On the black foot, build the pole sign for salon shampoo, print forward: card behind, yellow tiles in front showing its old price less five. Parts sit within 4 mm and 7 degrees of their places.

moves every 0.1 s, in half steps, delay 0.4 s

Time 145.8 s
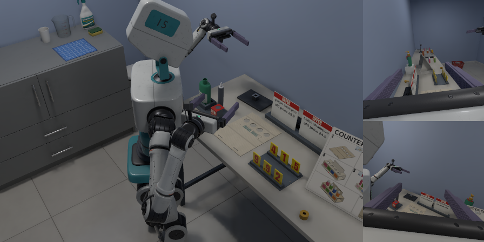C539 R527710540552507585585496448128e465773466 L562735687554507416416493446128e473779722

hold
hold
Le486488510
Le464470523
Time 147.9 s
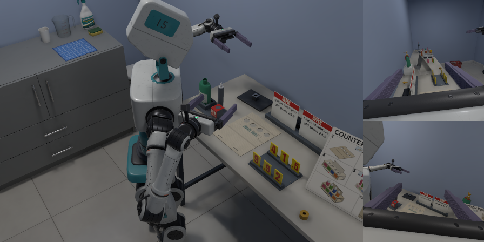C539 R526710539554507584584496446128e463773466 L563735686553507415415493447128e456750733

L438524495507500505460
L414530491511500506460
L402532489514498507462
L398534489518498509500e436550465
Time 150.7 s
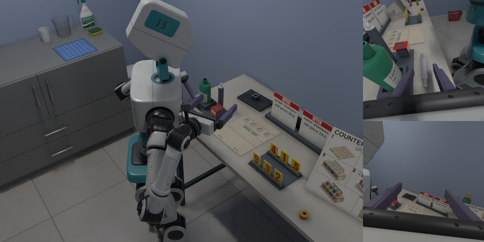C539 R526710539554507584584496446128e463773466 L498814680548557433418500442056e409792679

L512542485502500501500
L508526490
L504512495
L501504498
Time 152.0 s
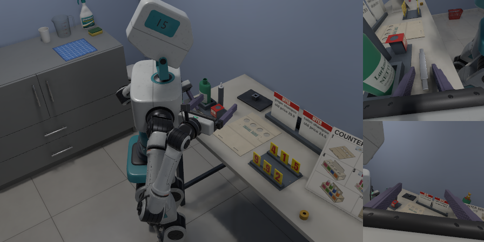C539 R526710539554507584584496446128e463773466 L502826675547558433418500442050e411795675

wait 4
L500494500
L500486500
L500476500
L500464500500498500500
L506446508
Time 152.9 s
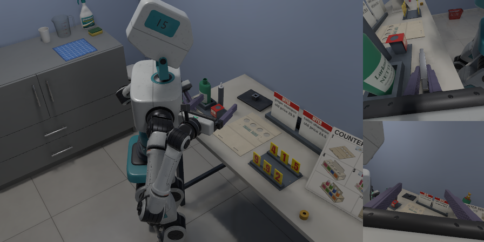C539 R526710539554507584584496446128e463773466 L502826676547558433418500442019e411795675

L512430515499498497500
L519412513498500495500
L525400502496504492500
L531400485497510490500
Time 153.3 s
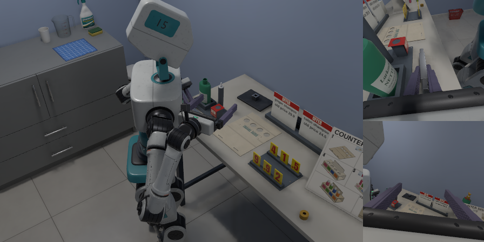C539 R526710539554507584584496446128e463773466 L502821676547558434419500442019e411794676

L537406468498518487500
L547422451502528482500
L559440440505536479500
L570466436511542476500
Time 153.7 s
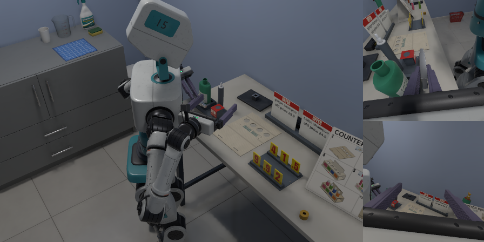C539 R526710539554507584584496446128e463773466 L506802678548556433418502442019e414792687

L577486434518544474500
L578500434525544473500
L575508439529542472500
L557510459527530478500
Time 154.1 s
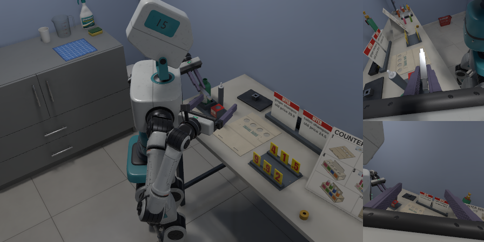C539 R526710539554507584584496446128e463773466 L516785668540553425409513460019e428790704

L540506476521518484500
L530504481518516485500
L529506485517516487500
L532508488519514488500e554464509
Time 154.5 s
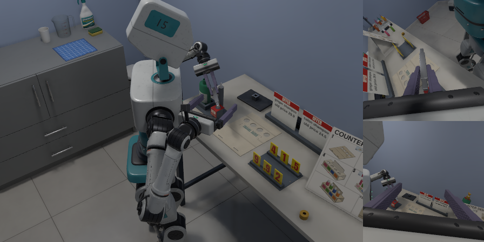C539 R526710539554508584584496446128e463773466 L533784653524561424406534498019e452778723

L535506491522514487500e567508492
L534506493526516486500e578538477
L534506495528516487500e580538471
L542506502533516484500e583518470
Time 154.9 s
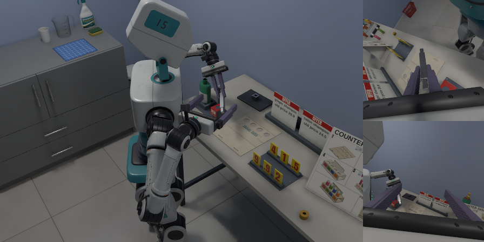C539 R526710539554508584584496446128e463773466 L540785649520570431411542516019e464763730

L552506514545520480500e588494472
L561502530555520477500
L564496548559514476500
L564490565559510478500e553454487
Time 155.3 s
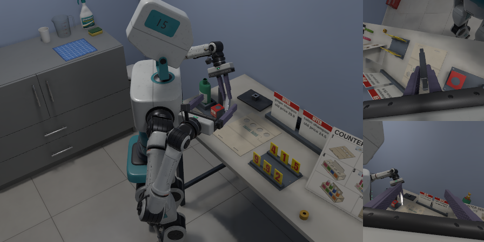C539 R526710539554508584584496446128e463773466 L547787647520580444418545535019e481767726

L566484583558506480500e534432501
L568482596555504481500e520440505
L565484599550500484500e513466500
L562490601543498488500
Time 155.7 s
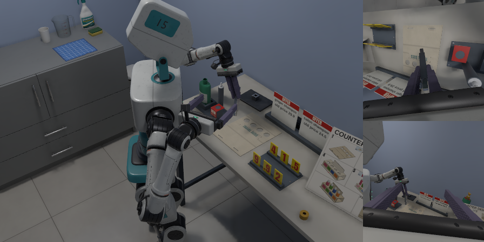C539 R526710539554508584584496446128e463773466 L560788654528593476432537563019e500765719

L561498598535496491500
L557512590528496493500
L554524576519498494500
L541528557512500496500
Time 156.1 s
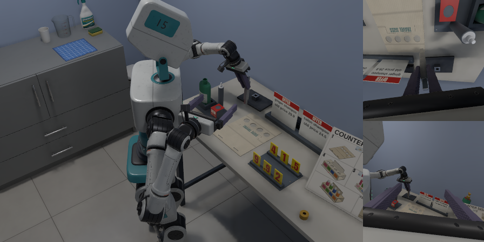C539 R526710539554508584584496446128e463773466 L574785674540591514437515576019e505753719

L526526535
L514520515503500499500
L505516504
L501512498
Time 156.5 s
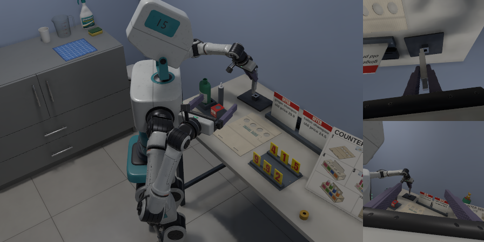C539 R526710539554508584584496446128e463773466 L587787694544583535436502577019e505752719

hold
hold
hold
L499502502
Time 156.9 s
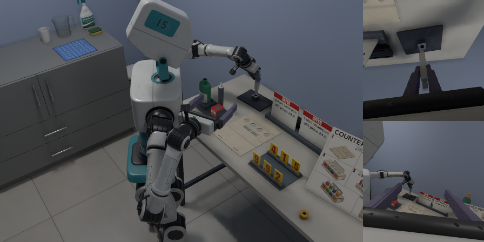C539 R526710539554507584584496446128e463773466 L591791699544582537436499577019e504754720

L498506506
L498506506
L499506504
L499508502
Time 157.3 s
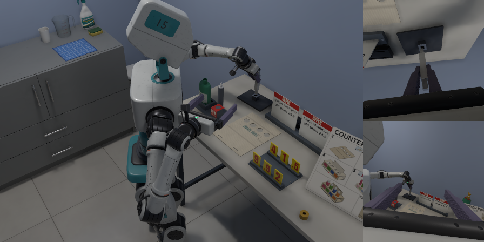C539 R526710539554507584584496446128e463773466 L591792698544582537436500577019e504754720

L500510500
L500506500
hold
hold
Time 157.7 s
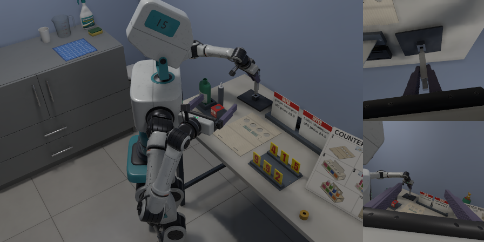C539 R526710539554507584584496446128e463773466 L591794700544582537436500577019e503754720

L500500500
L500504500
L500506500
L500508500
L500510500
L500510500
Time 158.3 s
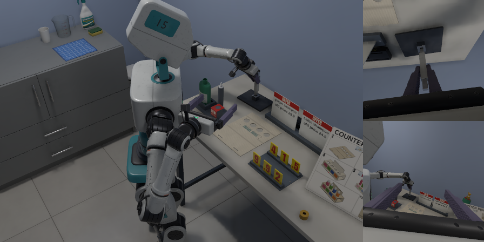C539 R526710539554507584584496446128e463773466 L591795700544582537436500577019e503755720

L500510500
L500510500
L500510500
L500510500
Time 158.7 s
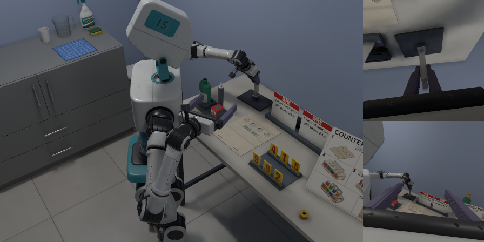C539 R526710539554507584584496446128e463773466 L591797700544582537436500577019e503755720

L500510500
L500510500
L500510500
L500510500
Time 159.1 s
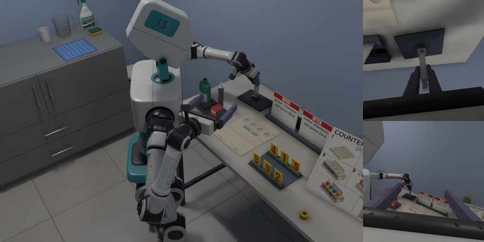C539 R526710539554507584584496446128e463773466 L591799700544582537436500577019e502756720

L500508500
hold
hold
hold
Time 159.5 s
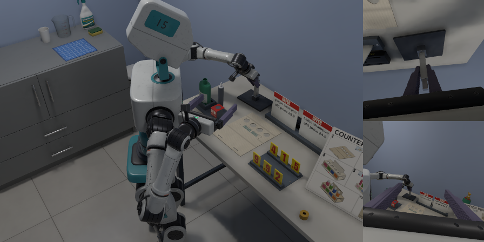C539 R526710539554507584584496446128e463773466 L591801700544582537436500577019e502757720

L500502500500500500531
hold
hold
hold
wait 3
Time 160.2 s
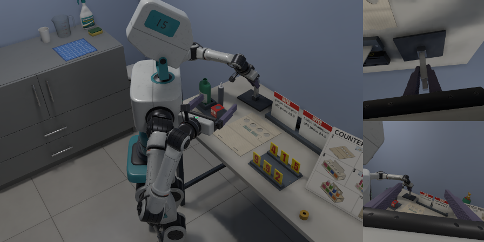C539 R526710539554507584584496446128e463773466 L591803700544582537436500577019e502757720

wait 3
L496488499
L493476495
L488464492
L486454486
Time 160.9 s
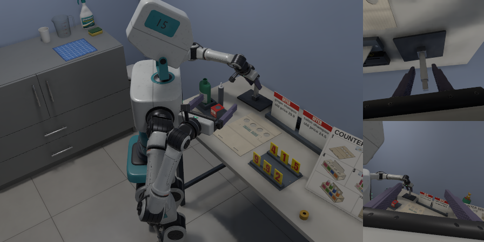C539 R526710539554507584584496446128e463773466 L591803700544582537436500577050e502757720

L481440483
L480430480496498499500
L491420482482488496500
L508416484465476492519
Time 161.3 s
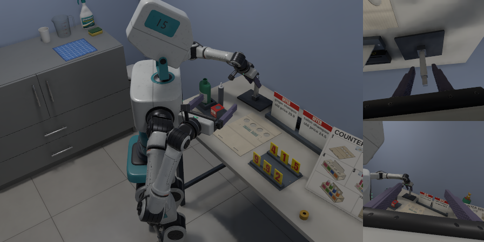C539 R526710539554507584584496446128e463773466 L589798699544582537436500577050e502756721

L533434484455470490500
L557460484451466489500
L577486487450464493500
L587506488449464495500
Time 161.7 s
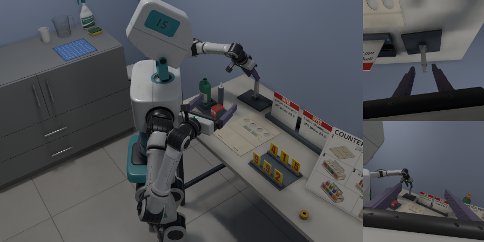C539 R526710539554507584584496446128e463773466 L586783695545583534433506574050e504751720

L584522483450464497500
L578534479449462501500
L565546472450462503500
L553558464451462506500
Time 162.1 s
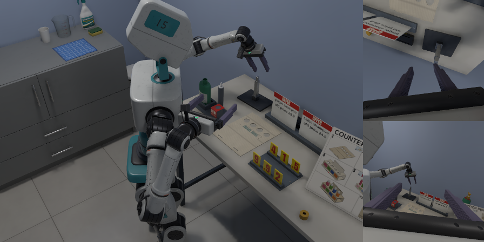C539 R526710539554507584584496446128e463773466 L597773691544589513419533548069e511749716

L541570455452462509500
L533580448451464512500
L525584447452464517500
L519584452453466519500
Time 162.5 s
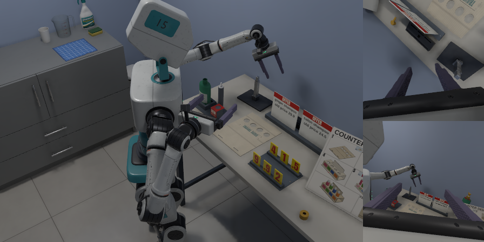C539 R526710539554507584584496446128e463773466 L614779687542590490410543507069e519752707

L513578462457470519500
L509568474464474519500
L505548485476480515500
L503530492487488508500
